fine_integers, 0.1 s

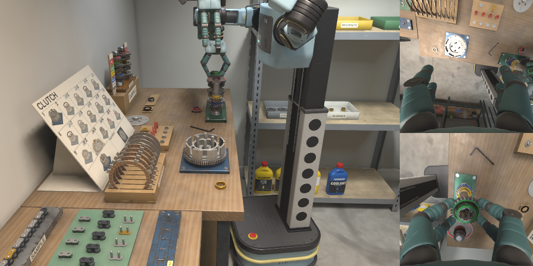R 334 70 198, 1 0 -100, 100 -2 1, 38, tips 20 -27 129, 19 27 130, -19 27 130, -19 -28 130. L 403 381 387, 0 0 -100, 0 -100 0, 112, tips 19 66 131, 19 -66 131, -19 -66 131, -19 66 131. Base. Camera 545 1430 561, -10 -90 -42, -99 11 0
33394,7041,19795,22388,21973,63,3771,1950,-2687,12941,1857,2704,13048,-1857,2719,13041,-1857,-2764,13033,40308,38070,38656,31413,10,-29,11170,1856,6611,13104,1857,-6606,13105,-1857,-6606,13105,-1857,6613,13102,0,0,0

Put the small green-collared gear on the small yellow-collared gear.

32708,7067,17954,22475,21889,55,2303,1836,1203,10841,1857,-2820,8662,-1857,-2795,8660,-1857,2809,8656,40365,38050,38637,31420,9,-34,11170,1856,6611,13104,1857,-6606,13105,-1857,-6606,13105,-1857,6614,13101,0,1,0
